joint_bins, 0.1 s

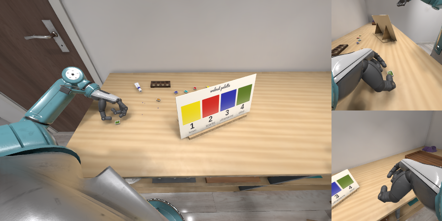R joints 102 79 -62 93 -69 60 -142, 583 -364 1046, 11 73 -68, 99 -15 0, 18, tips 16 24 107, 17 70 108, 6 44 74. L joints -10 51 42 110 114 -99 -21, 319 374 818, -39 -51 -76, -77 64 -3, 16, tips 17 -25 106, 17 -69 107, 6 -44 74. Torso joints 151. Base. Head 34 49. Camera 206 44 1198, 54 37 -75, 56 -83 0

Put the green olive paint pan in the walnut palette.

128 128 128 128 128 128 128 48 128 128 128 128 128 128 128 128 128 127 125 126 130 125 129 126 43 128 128 128 128 128 128 128 128 128 128 128 128 128 128 128
